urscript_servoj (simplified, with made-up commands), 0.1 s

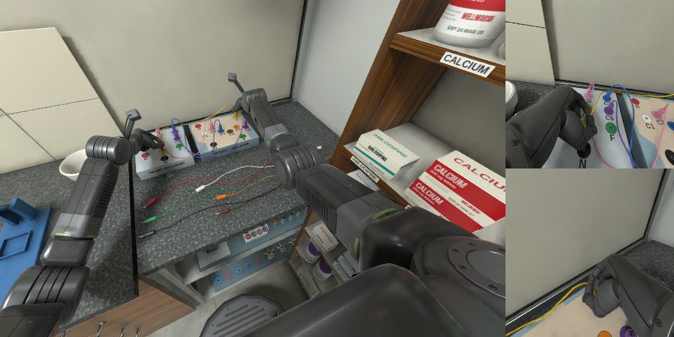R joints 64 4 -3 33 1 -41 62, 793 -234 77, 51 46 -72, 68 -73 1, 0, tips 19 40 105, 20 49 106, 7 45 62, -10 43 56, -22 42 51. L joints 48 13 -31 74 26 -55 66, 678 76 76, 28 -63 -72, -92 -39 -1, 0, tips 19 -40 105, 20 -48 106, 6 -45 63, -10 -43 56, -22 -42 51. Torso joints 342. Base. Camera 66 -29 532, 62 -25 -75, -37 -93 0
right: servoj([1.1161, 0.0703, -0.0506, 0.5726, 0.0112, -0.7159, 1.0804])
right: rq_move(255)
right: set_thumb([0.019, 0.040, 0.105])
right: set_index([0.020, 0.049, 0.106])
right: set_middle([0.007, 0.045, 0.062])
right: set_ring([-0.010, 0.043, 0.056])
right: set_little([-0.022, 0.042, 0.051])
left: servoj([0.8378, 0.2318, -0.5477, 1.2854, 0.4484, -0.9587, 1.1503])
left: rq_move(255)
left: set_thumb([0.019, -0.040, 0.105])
left: set_index([0.020, -0.048, 0.106])
left: set_middle([0.006, -0.045, 0.063])
left: set_ring([-0.010, -0.043, 0.056])
left: set_little([-0.022, -0.042, 0.051])
set_torso([0.342])
set_base([0.000, 0.000, 0.0000])

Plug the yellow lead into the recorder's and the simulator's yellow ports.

right: servoj([1.0985, 0.0731, -0.0476, 0.6123, 0.0131, -0.7351, 1.0772])
right: set_thumb([0.021, 0.059, 0.092])
right: set_index([0.024, 0.033, 0.093])
right: set_middle([0.006, 0.045, 0.063])
right: set_ring([-0.010, 0.043, 0.057])
right: set_little([-0.021, 0.041, 0.051])
left: servoj([0.8322, 0.2323, -0.5444, 1.3001, 0.4427, -0.9656, 1.1543])
left: set_thumb([0.021, -0.059, 0.092])
left: set_index([0.024, -0.033, 0.093])
left: set_middle([0.006, -0.044, 0.063])
left: set_ring([-0.010, -0.042, 0.056])
left: set_little([-0.021, -0.041, 0.052])
set_base([0.000, 0.000, -0.0002])
